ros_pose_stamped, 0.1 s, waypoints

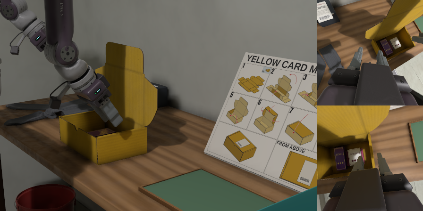R 431 -75 118, 57 0 -82, 0 -100 0, 43. L 454 233 217, 54 -39 -74, -57 -82 2, 44. Base. Camera -161 -1139 475, 55 79 -26, 82 -57 -1
right_pose: {position: {x: 0.4305, y: -0.0753, z: 0.1185}, orientation: {x: -0.954, y: 0.000, z: -0.299, w: 0.001}}
right_gripper: {position: 0.0427}
left_pose: {position: {x: 0.4543, y: 0.2335, z: 0.2169}, orientation: {x: 0.893, y: -0.274, z: 0.339, w: 0.114}}
left_gripper: {position: 0.0441}
base: {forward: 0.0000, left: 0.0000, turn_left: 0.000}

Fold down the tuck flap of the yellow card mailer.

right_pose: {position: {x: 0.4306, y: -0.0750, z: 0.1191}, orientation: {x: -0.955, y: 0.000, z: -0.296, w: 0.002}}
left_pose: {position: {x: 0.4600, y: 0.2332, z: 0.2347}, orientation: {x: 0.862, y: -0.349, z: 0.338, w: 0.147}}
base: {forward: -0.0002, left: -0.0007, turn_left: 0.000}
